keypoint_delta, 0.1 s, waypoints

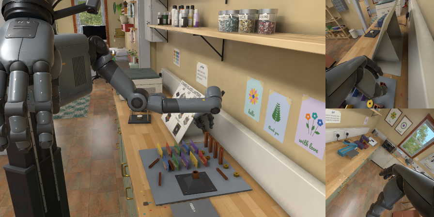R -161 130 333, -1 100 0, 19 1 -98, 96, tips 17 -13 122, 29 106 123, 6 107 125, -18 107 121. L 228 531 1266, 34 93 13, 77 -20 -61, 31, tips 17 -23 123, 26 -70 125, 6 -70 124, -13 -41 67. Base. Camera 660, 0 32 95, 100 0 0

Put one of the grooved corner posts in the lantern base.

R499500499501501500501500501t500500500 L500520500503499497497501503t500500500i500500500m500500500r500500500 B500500500
